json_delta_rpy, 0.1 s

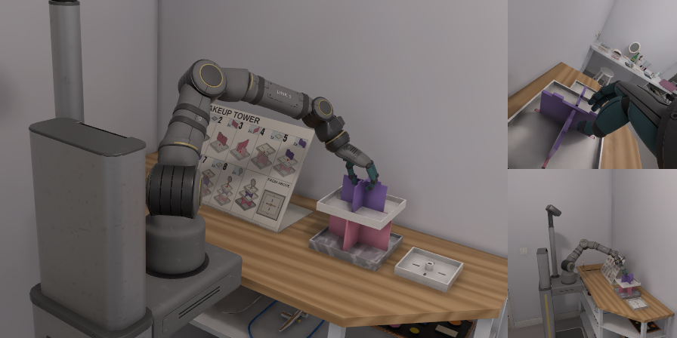R 555 -192 190, 30 -7 -95, -11 -99 3, 33, tips 13 17 104, 18 64 104, 4 60 105. Base. Camera -760 -715 736, 78 51 -36, 56 -82 6

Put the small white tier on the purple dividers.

{"arm": {"position": {"x": -0.2, "y": 0.3, "z": 6.1}, "grip": 0.43}}
